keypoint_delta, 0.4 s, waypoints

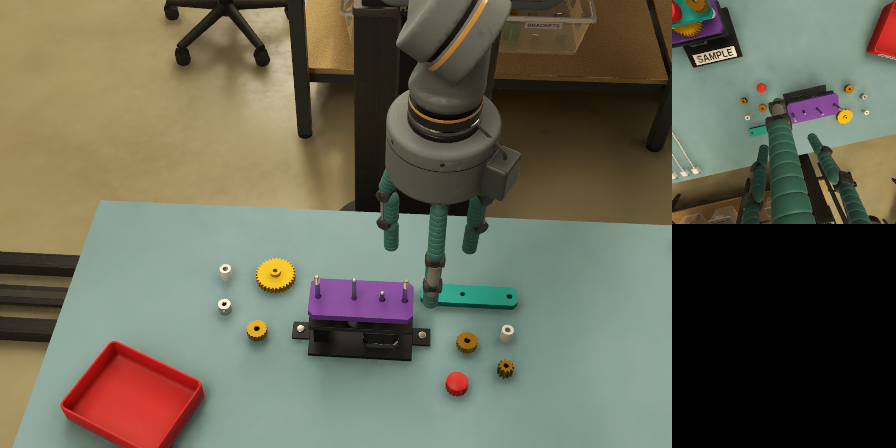R 84 688 539, 1 100 0, -90 0 -44, 81. Base. Camera 857, -2 76 65, 100 2 0

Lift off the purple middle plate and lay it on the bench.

R433515525504499505496500501
